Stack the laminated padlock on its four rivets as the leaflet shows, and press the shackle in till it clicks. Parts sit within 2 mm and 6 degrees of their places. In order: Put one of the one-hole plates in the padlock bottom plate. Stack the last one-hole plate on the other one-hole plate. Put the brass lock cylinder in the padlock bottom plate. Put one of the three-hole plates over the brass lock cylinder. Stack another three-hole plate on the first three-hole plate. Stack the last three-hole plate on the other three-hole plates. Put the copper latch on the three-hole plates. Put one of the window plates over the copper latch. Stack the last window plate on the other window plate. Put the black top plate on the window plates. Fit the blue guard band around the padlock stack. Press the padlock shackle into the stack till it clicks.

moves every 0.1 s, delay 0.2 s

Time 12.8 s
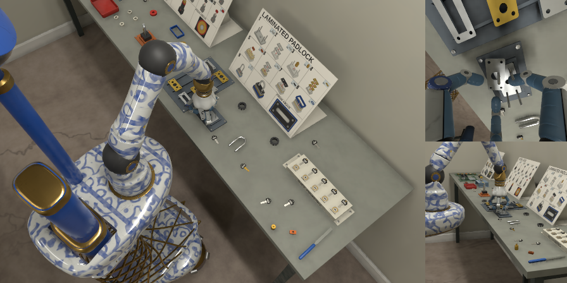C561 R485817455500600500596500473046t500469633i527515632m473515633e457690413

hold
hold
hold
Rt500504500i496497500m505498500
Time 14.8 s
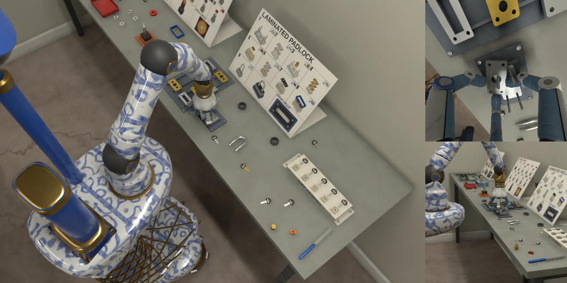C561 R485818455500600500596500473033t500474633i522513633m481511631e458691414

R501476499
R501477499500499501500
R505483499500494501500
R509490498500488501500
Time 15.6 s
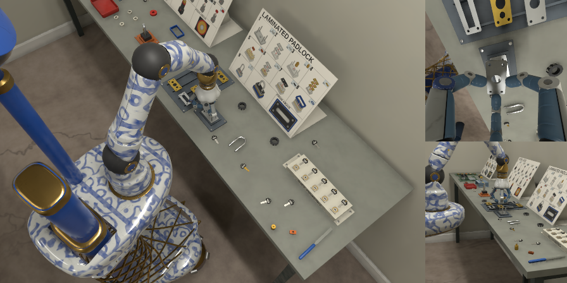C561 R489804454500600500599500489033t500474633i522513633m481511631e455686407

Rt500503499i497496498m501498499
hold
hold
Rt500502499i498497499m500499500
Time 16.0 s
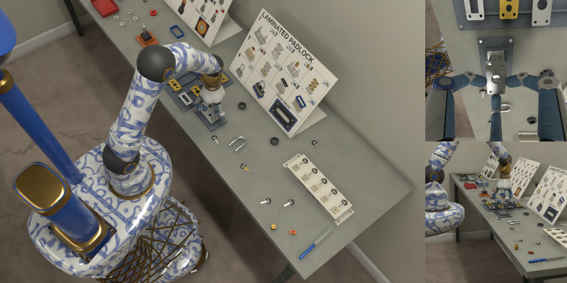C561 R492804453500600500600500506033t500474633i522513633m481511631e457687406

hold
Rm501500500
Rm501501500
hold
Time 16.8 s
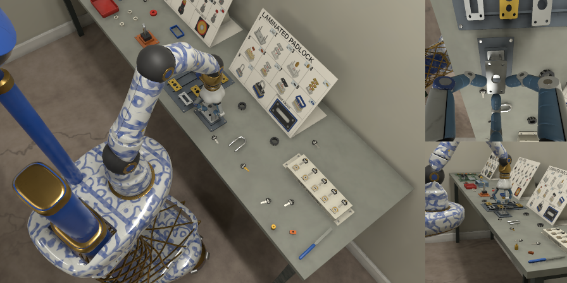C561 R492804453500600500600500506033t500474633i522513633m481511631e457687406

R500512499501497500500
R500512500t500503499
R500510500
R499511500
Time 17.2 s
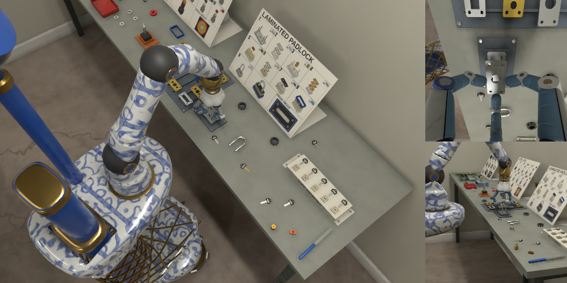C561 R492809453500600501600500510033t500474633i522513633m481511631e459688407

R499513500
R499515500m501499500
R499518499i497496499m502499500
R498517500t500504499i496497499
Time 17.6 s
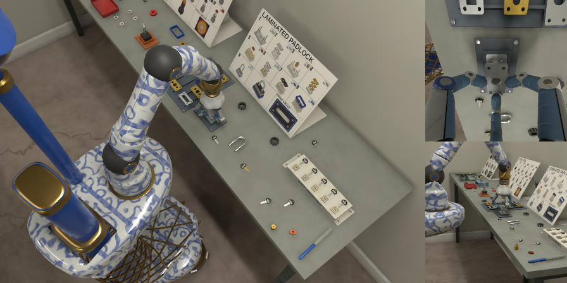C561 R492814453500600501600499510032t500475633i521513632m482511628e462690410

R497515502m499500506
R496512503t500502499
hold
hold
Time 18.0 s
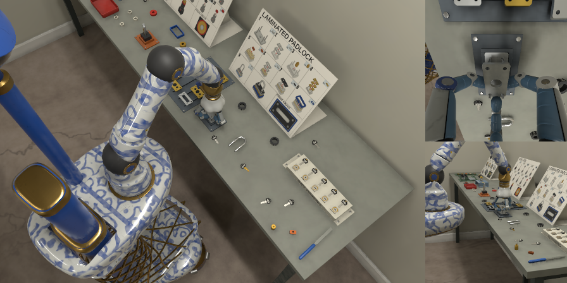C561 R493816452501600501600499509026t500478632i519510632m484510620e463691411

R496507503m500500509
R496504503t500498500i501501500m498501509e504502499
R496502504t500494501i505503500m494503509
R497501503t500492501i508504501m491504509
Rt500493501i507504501m490505510
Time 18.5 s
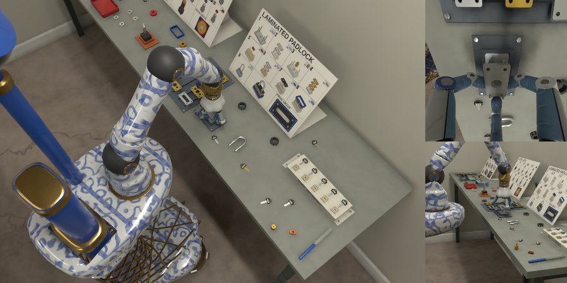C561 R493816452501600501600499510027t500477632i519511632m484510621e463691410

R499502501m489505511
R499502500502500502500m487506513
R500502500504500503500m486507514
R500501499507500505500m484508514
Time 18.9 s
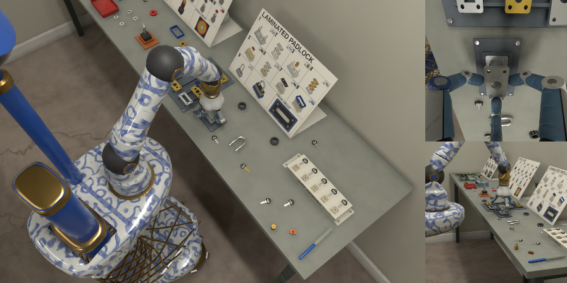C561 R492815453500600501600499510041t500469633i526515633m480512625e462691410

R500501499509500506500m483509514
R500501498510500507500m484508511
R501495499510500507500m502499498
R501495499508500505500m508496494
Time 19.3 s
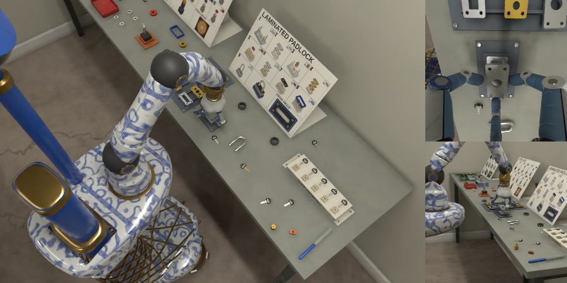C561 R492815453494599511599505510052t500469633i527516633m466519639e466691405

R501498500
R500500501502500501500m504498497
hold
hold
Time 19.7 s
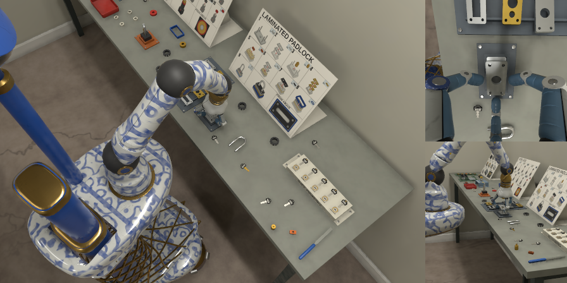C561 R492813453489597520599509511048t500469633i527516633m471516634e470691398

hold
hold
R500499499499501500500
Rt500501500i497498500m502499500
R500499499t500507500i495497500m507496500
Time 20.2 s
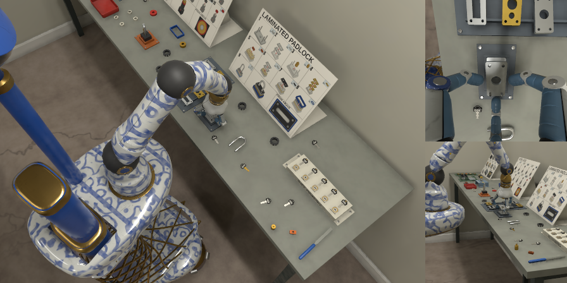C561 R492813453488597520599510511047t500469633i527516633m472516633e470691397

Rt500510500m509495500
Ri495497500m505497500
Rt500500499i499499499m501499499
Rt500501498i496497497m502499497
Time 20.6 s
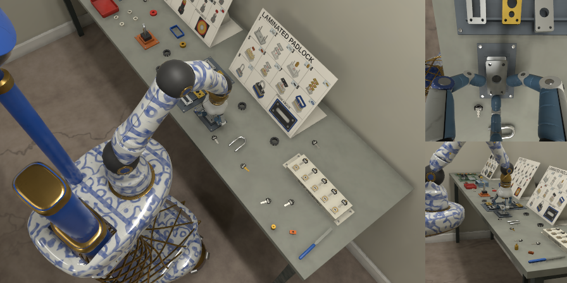C561 R492813453488597520599510510036t500475633i523514633m478513633e470691397

Rt500502498i495496497m504498497
Rt500502499i497498499m502499499
Rt500502499i497498499
hold
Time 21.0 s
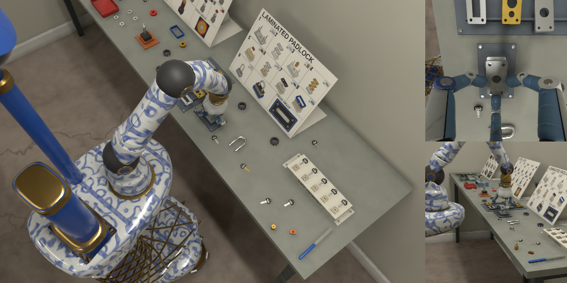C561 R492813453489597520599510510033t500475633i522513633m480511631e470691397

hold
R500499500499500500500
R500498500497500498500
R500498500495500496500
R500497500493500495500
R500497501492500495500t500504498i496496497m502499499
R500497501493501495500i495496497m503498499
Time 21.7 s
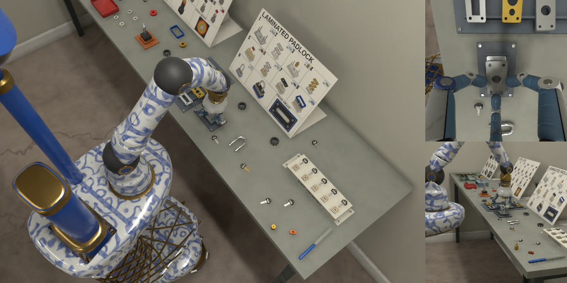C561 R492813453491598516599507510032t500475633i522513633m481511631e468690400

R500498501494501496500
R500498500494500496500m503498499
R500499500t500504498i495495497
hold
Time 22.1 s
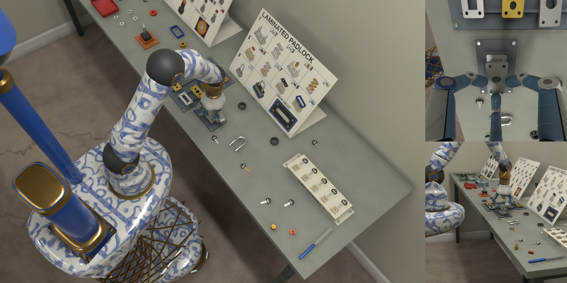C561 R492812453498600506600502508030t500476633i522513633m483510631e463689406

R500500499500500499500
hold
R500499500
hold
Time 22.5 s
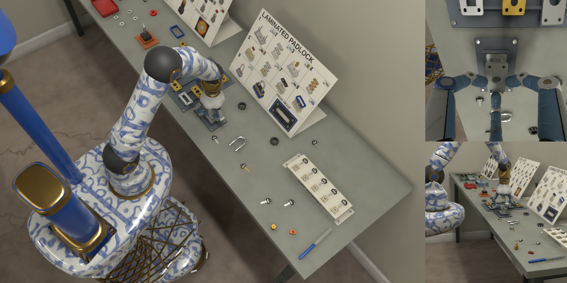C561 R492812453500600503600499509029t500476633i522513633m484509630e461689408

hold
Ri496496498
Rt500501499i499499499
Rt500499500i501500500
Rt500498500i501501500m499501500
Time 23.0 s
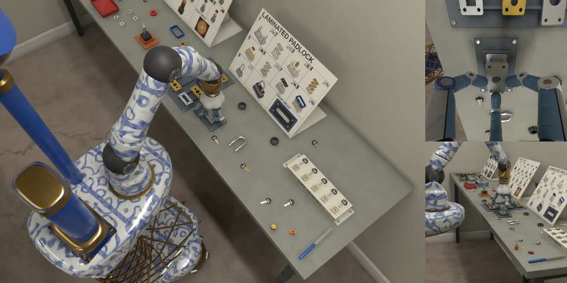C561 R492812453501600502600499509029t500476633i522513633m484509630e461689408

Rt500498500i502501500m498501500
Rt500497500i503501500m497502500
Rt500499500i501500500m495503501
Rm495503502
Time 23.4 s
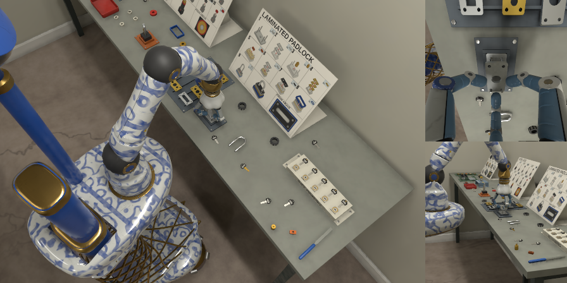C561 R492812453501600503600499509033t500474633i523514633m483510630e461689408

Rm496503502
Rm497502501
hold
hold
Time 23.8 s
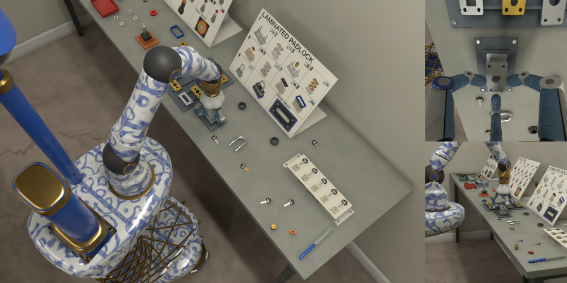C561 R492812453501600503600499509038t500473633i524514633m478513632e461689408

hold
R500496500
R500493500t500504499i497498499m502499500
R499492501t500509499i492495499m507496500
R498493503t500512500i489493500m510494501
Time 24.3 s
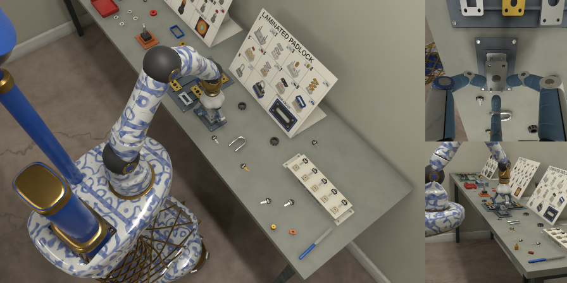C561 R492811453501600503600499509038t500473633i524514633m477514632e461689407

R496495507499500500500t500501500i498498500m502498500
R494498510t500503498i494496496m506496496
R494500510t500499500i498499500m503499500
R496500506t500502501i496498501m504498501
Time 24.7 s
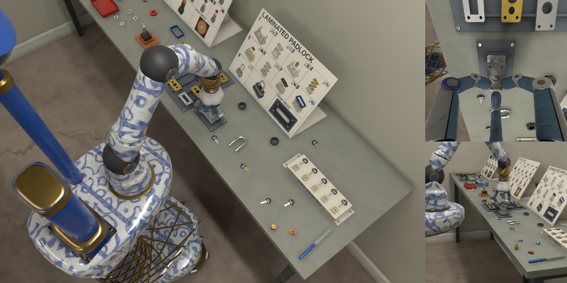C561 R491808455501600502600499509022t500481632i516509633m484509633e459688407

R498499503t500503501
R499500501t500504498i494497497m505497497
R500502500t500511493i485492489m514491489
R500504499t500501500i498499499m502499499
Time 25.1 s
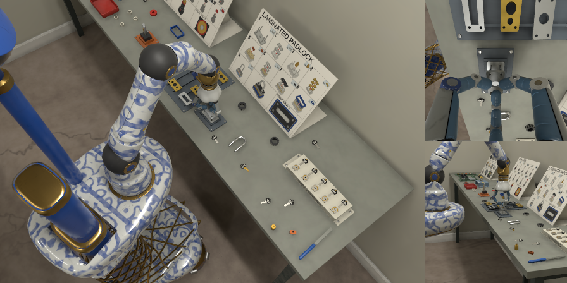C561 R490808457501600502600499509014t500484633i512507633m488507633e458688409

R500505500t500498503i505503504m496503504
R500506500m495504504
R500506500
R500505500i502501501
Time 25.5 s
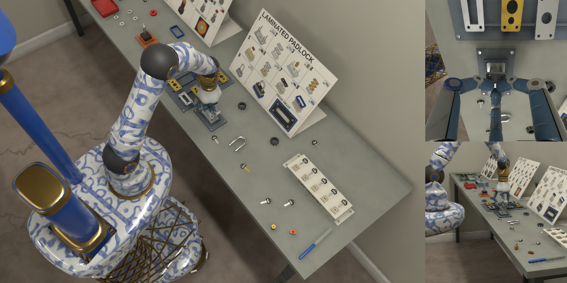C561 R489810457501600502600499509008t500487632i509505631m490506631e459689409

R501507500
R501508500i503501502
Rt500498503
Rt500497504i504502504
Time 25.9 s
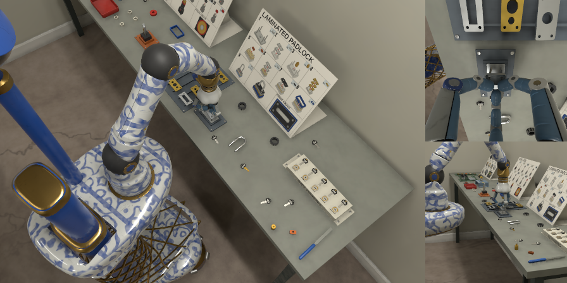C561 R489811458501600502600499509009t500488630i510506630m488507632e460689410

hold
Rt500496505i504503505
Ri505503505
Rt500495506i505503506
Rt500494506i505504506
Rt500494507i506504507
Rt500493507
R500505500i507505507
R500501500t500490506i510507506m497501500
R499497499t500482506i516511505m492504500
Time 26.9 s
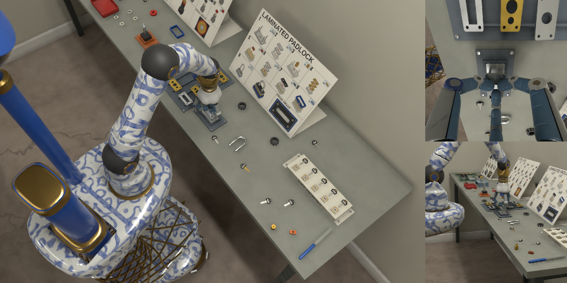C561 R490811458501600503600499509009t500488631i510505631m488507632e460689410

R499494500499500500500t500475505i522514503m488507500
R499495500t500474502i522513500m488507500
R500498500t500485499i510505498
R501499499t500503497i498498497
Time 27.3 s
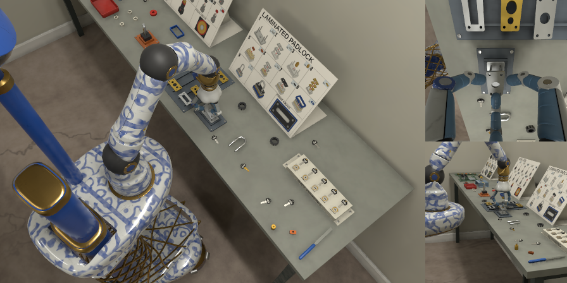C561 R490808457501600502600499509043t500467637i527517636m480512632e459689409

R502499497t500510496i493495497
R504500494t500509497m499501500
R505500492
R506500492t500502500i498499500
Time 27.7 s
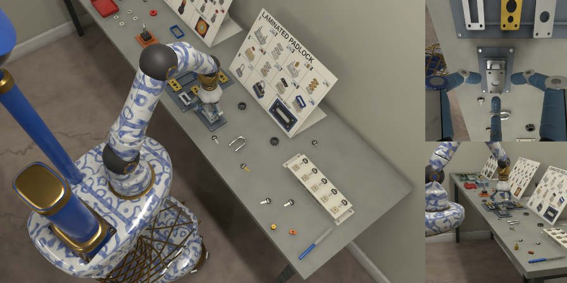C561 R490808456501600502600499509050t500466634i529517633m474515632e459688408

R505500492
R504500495t500501500
R502500497
R501500499
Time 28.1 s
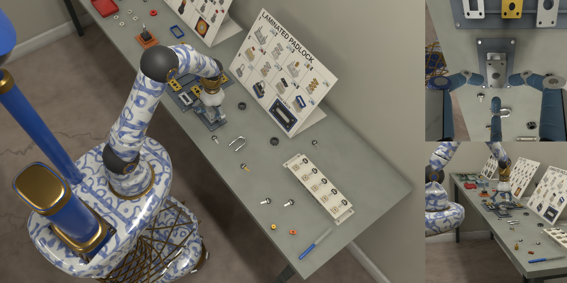C561 R492808453501600502600499509046t500469633i527516632m473516633e459688407

hold
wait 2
R500503500
R500507500
R500512500
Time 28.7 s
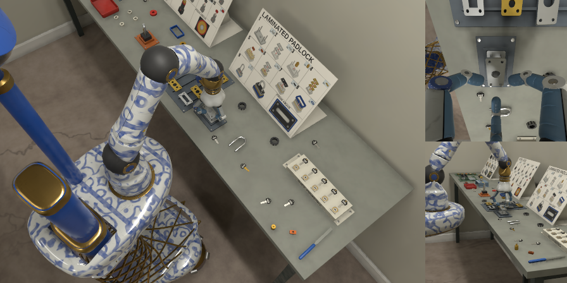C561 R493808453501600502600499509046t500469633i527516632m473516633e459688407

R500515500
R500516500
R500516500
R499512500
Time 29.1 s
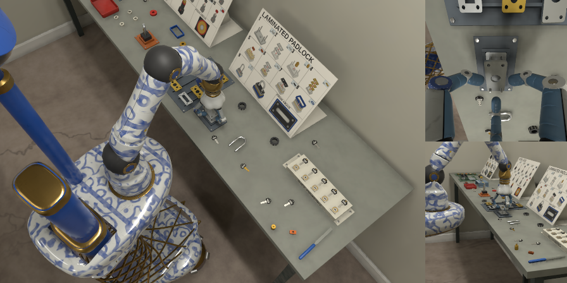C561 R493813453501600501600499509046t500469633i527516632m473516633e462690409

R500508500
hold
hold
Rt500501500i498499500m502499500
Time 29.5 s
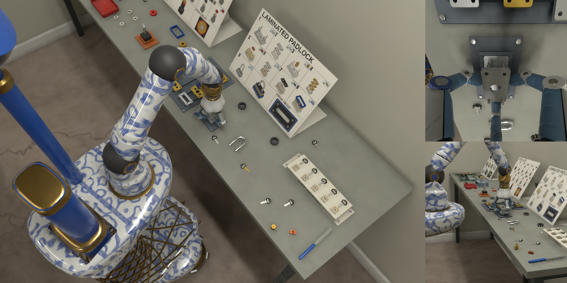C561 R493818453501600501600499509046t500469633i527516632m473516633e464693411

Rt500507500i493496500m507496500
Rt500510500i490494500m510494500
Rt500506500i491495500m509495500
Rt500503500i496497500m504497500
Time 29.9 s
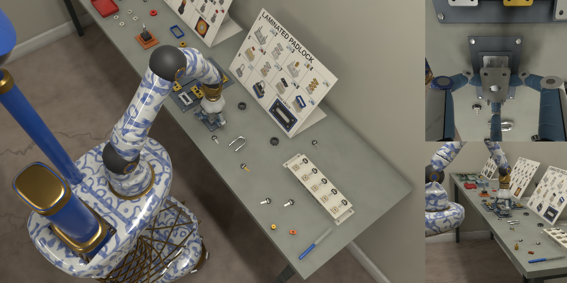C561 R493819453501600502600499509037t500473633i523513633m477513633e464693411

Rt500502500i497498500m503498500
Rt500503500
Rt500501500i499500500m501500500
Rt500503498i495497497m505497497
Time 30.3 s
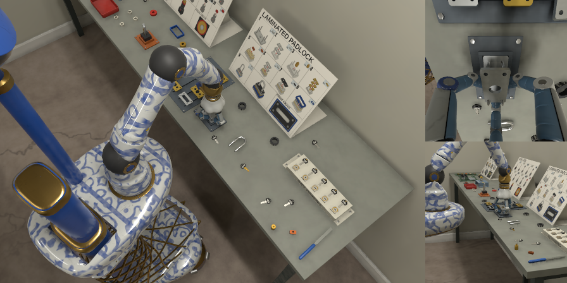C561 R493818453501600502600499509023t500479633i516509633m484509633e464693411

Rt500502500i500500499m501500500
Ri501500500m499500500
Rm498501501
Ri501501501
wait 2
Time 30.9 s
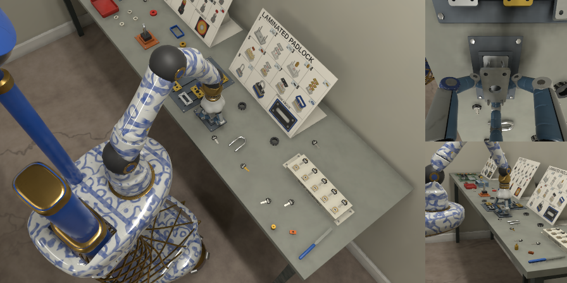C561 R493818453501600502600499509020t500482633i515509632m485509632e464693411

R500501500499500500500
R500502500498500499500
R499502500497500497500
R499501501495500496500
R500501501493500496500
R500500501492500495500
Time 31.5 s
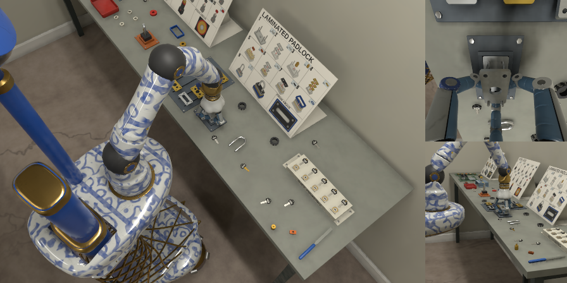C561 R493819453502600499600498509019t500483632i515509632m485509632e463693413

R500500500493500495500i501500501
R500500500494500495500
R500500500494500495500
R500500501494500496500t500499500e495503509
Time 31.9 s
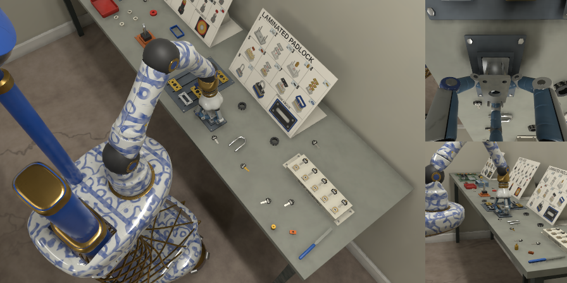C561 R493819453509599489599492509019t500483632i515509632m485509632e459694419

R500500501496500497500t500498501
R500501500497500498500
hold
R500501500499500499500
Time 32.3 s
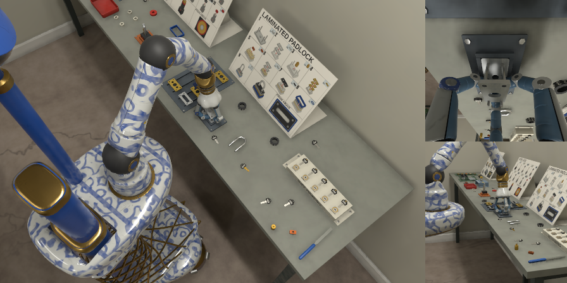C561 R493818453514597482599487509019t500482632i515508632m484509633e456695422

Ri501501502
hold
hold
R500501500499500500500
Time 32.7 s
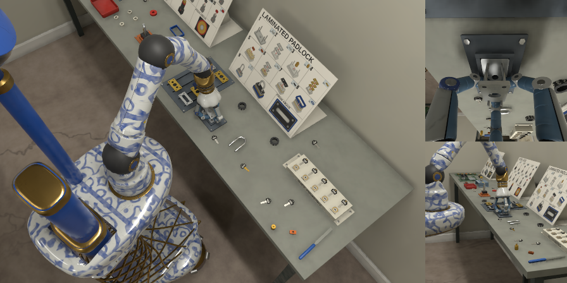C561 R493818453515597481599486509020t500482632i515508632m484509633e455695423

R500502500498500499500i502502501
R500502500497500498500
R500502500496500497500i502502502
R500502500495500497500m501500499
R500502500496500497500
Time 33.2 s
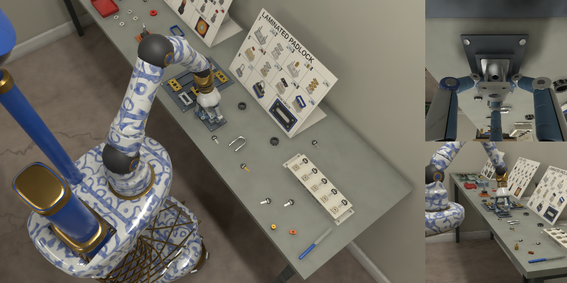C561 R493818453517596479598485510020t500482632i515509632m484509633e455696424

R500502500497500498500t500498502
R500502500497500498500i503502503m503499498
hold
Rt500498503m504498497
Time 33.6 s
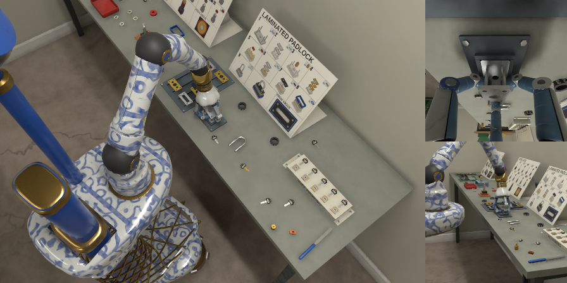C561 R493818453520594474598482511021t500482632i515509632m483510634e453697427

hold
Rm504498496
Rm505497496
Rm505497495
Ri504501503
Rt500497503
